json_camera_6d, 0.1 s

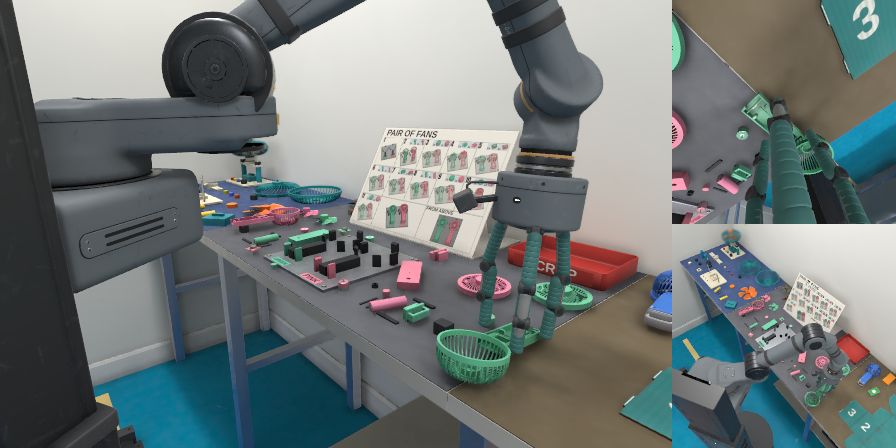R 232 135 559, -8 98 18, 63 19 -76, 73. Base. Camera 319, -3 -96 -26
{"arm": {"position": [0.232, 0.135, 0.559], "rotation": [0.775, -0.049, 0.630, 0.627, 0.192, -0.755], "gripper": 0.073}, "base": [0.000, 0.000, 0.000]}

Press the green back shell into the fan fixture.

{"arm": {"position": [0.232, 0.139, 0.560], "rotation": [0.775, -0.051, 0.630, 0.627, 0.191, -0.755], "gripper": 0.073}, "base": [0.000, 0.000, 0.000]}
